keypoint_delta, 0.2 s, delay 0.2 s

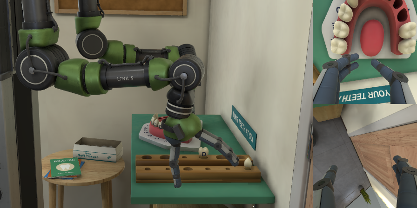R 121 412 923, 49 87 -11, 85 -50 -18, 126, tips 0 -75 146, 12 74 147, -12 74 147. L 144 467 1608, 7 100 2, 21 -3 98, 28, tips 0 23 146, 12 -22 147, -12 -22 147. Base. Camera 581, 1 27 96, 100 -2 0

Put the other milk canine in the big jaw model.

R500500500i500500500m500500500 L546502369534495486501501512t500500499i500500500m500500500 B500500500
